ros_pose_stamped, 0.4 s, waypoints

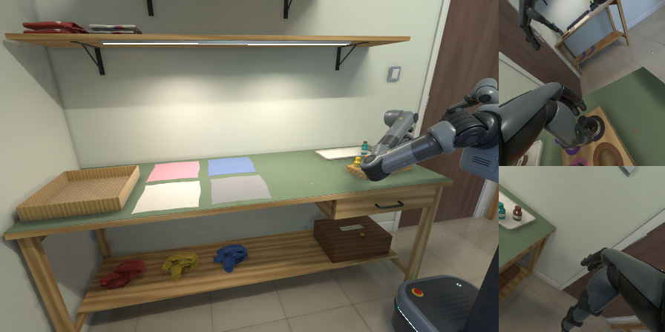R 520 -249 205, 0 0 -100, 100 0 0, 96, tips 17 -13 122, 29 106 123, 6 107 125, -18 107 121. L 452 73 80, -1 -1 -100, -25 97 -1, 39, tips 16 -19 124, 26 -74 124, 6 -75 125, -13 -40 66. Base. Camera -601 1061 489, 92 -16 -36, -17 -98 -2
right_pose: {position: {x: 0.5203, y: -0.2493, z: 0.2051}, orientation: {x: -0.707, y: -0.707, z: 0.001, w: 0.001}}
right_gripper: {position: 0.0960}
right_thumb: {thumb_x: 0.0168, thumb_y: -0.0126, thumb_z: 0.1220}
right_index: {index_x: 0.0291, index_y: 0.1060, index_z: 0.1235}
right_middle: {middle_x: 0.0056, middle_y: 0.1069, middle_z: 0.1246}
right_ring: {ring_x: -0.0180, ring_y: 0.1068, ring_z: 0.1211}
left_pose: {position: {x: 0.4518, y: 0.0731, z: 0.0801}, orientation: {x: 0.128, y: -0.992, z: 0.005, w: 0.004}}
left_gripper: {position: 0.0394}
left_thumb: {thumb_x: 0.0163, thumb_y: -0.0186, thumb_z: 0.1237}
left_index: {index_x: 0.0260, index_y: -0.0744, index_z: 0.1243}
left_middle: {middle_x: 0.0056, middle_y: -0.0747, middle_z: 0.1248}
left_ring: {ring_x: -0.0131, ring_y: -0.0402, ring_z: 0.0663}
base: {forward: 0.0000, left: 0.0000, turn_left: 0.000}

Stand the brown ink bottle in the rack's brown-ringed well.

right_pose: {position: {x: 0.5203, y: -0.2493, z: 0.2051}, orientation: {x: -0.707, y: -0.707, z: 0.001, w: 0.002}}
left_pose: {position: {x: 0.4548, y: 0.0736, z: 0.1101}, orientation: {x: 0.135, y: -0.991, z: 0.005, w: 0.003}}
left_gripper: {position: 0.0396}
left_thumb: {thumb_x: 0.0164, thumb_y: -0.0182, thumb_z: 0.1237}
left_index: {index_x: 0.0258, index_y: -0.0745, index_z: 0.1242}
left_middle: {middle_x: 0.0056, middle_y: -0.0747, middle_z: 0.1247}
left_ring: {ring_x: -0.0133, ring_y: -0.0402, ring_z: 0.0656}
